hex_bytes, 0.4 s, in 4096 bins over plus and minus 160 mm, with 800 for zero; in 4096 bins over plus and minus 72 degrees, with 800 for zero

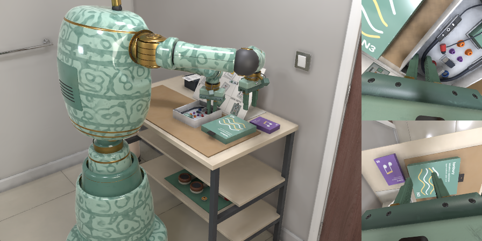R 286 693 1498, 0 100 -1, -75 0 -66, 43. L 141 807 1669, 0 100 1, -93 0 36, 15. Base. Camera 844, 0 45 89, 100 1 0

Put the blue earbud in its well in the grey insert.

8008008008008008009B780383B698801801868C8C800800800
